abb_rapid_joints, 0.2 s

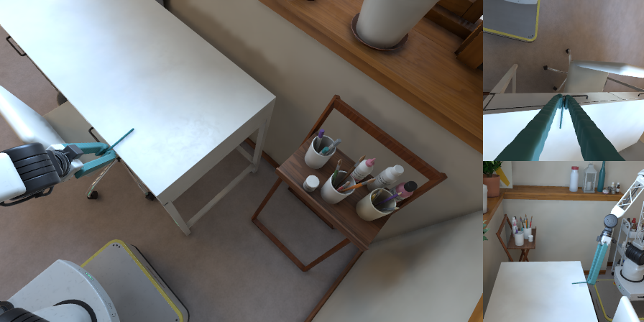R joints -23 -4 143 50 20 -22, 529 323 11, 31 42 -85, -8 90 42, 6. Torso joints 146. Camera 536 -279 873, 33 27 -91, 70 -71 5
MoveAbsJ [-23.5,-3.8,142.6,50.3,20.3,-21.8], vmax, fine, tool0;
g_MoveTo 5.6;
Set_torso [145.8];

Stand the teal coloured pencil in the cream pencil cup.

MoveAbsJ [-23.5,-4.5,141.8,47.3,21.3,-18.6], vmax, fine, tool0;
g_MoveTo 0.0;
